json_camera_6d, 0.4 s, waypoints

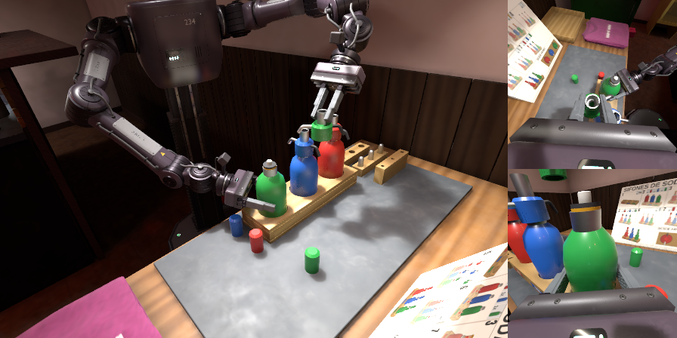R 54 75 781, 96 24 -15, -26 53 -81, 79. L 161 -127 688, -39 92 -2, -74 -30 60, 24. Base. Camera 585, -8 -84 -53
{"right": {"position": [0.054, 0.075, 0.781], "rotation": [0.116, -0.812, -0.572, -0.258, 0.532, -0.807], "gripper": 0.079}, "left": {"position": [0.161, -0.127, 0.688], "rotation": [-0.543, -0.248, -0.803, -0.745, -0.300, 0.596], "gripper": 0.024}, "base": [0.000, 0.000, 0.000]}

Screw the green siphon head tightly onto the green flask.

{"right": {"position": [0.053, 0.075, 0.781], "rotation": [0.119, -0.814, -0.569, -0.259, 0.527, -0.809], "gripper": 0.062}, "left": {"position": [0.094, -0.109, 0.695], "rotation": [-0.720, -0.363, -0.591, -0.416, -0.455, 0.787], "gripper": 0.012}, "base": [0.000, 0.000, 0.000]}
